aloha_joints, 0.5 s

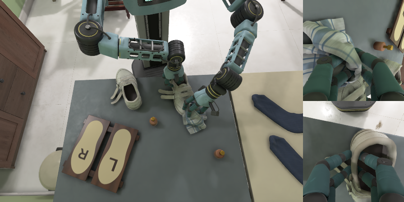R joints 90 20 -102 97 88 -77 -11, 429 -17 53, 0 0 -100, 2 100 0, 1, tips 18 -9 129, 19 8 130, -19 6 130, -19 -8 130. L joints 68 22 -73 65 -86 61 -60, 596 8 65, 12 -59 -80, -9 -81 58, 0, tips 20 3 132, 19 -10 133, -19 1 128, -19 12 134. Torso joints 620. Base. Camera 818 -168 795, -39 4 -92, 23 97 -6
[1.192, 0.388, -1.275, 1.139, -1.508, 1.059, -1.046, 0.00, 0.020, 0.003, 0.132, 0.019, -0.010, 0.133, -0.019, 0.001, 0.128, -0.019, 0.012, 0.134, 1.568, 0.341, -1.789, 1.697, 1.542, -1.351, -0.188, 0.01, 0.018, -0.009, 0.129, 0.019, 0.008, 0.130, -0.019, 0.006, 0.130, -0.019, -0.008, 0.130, 0.620, 0.000, 0.000, 0.000]

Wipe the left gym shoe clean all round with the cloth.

[1.175, 0.458, -1.268, 1.190, -1.496, 1.060, -1.066, 0.00, 0.019, -0.025, 0.112, 0.019, 0.033, 0.100, -0.019, 0.031, 0.103, -0.019, -0.033, 0.099, 1.563, 0.343, -1.791, 1.693, 1.539, -1.345, -0.192, 0.00, 0.018, 0.011, 0.118, 0.019, -0.026, 0.105, -0.019, -0.031, 0.099, -0.019, 0.025, 0.107, 0.619, 0.000, 0.000, 0.000]
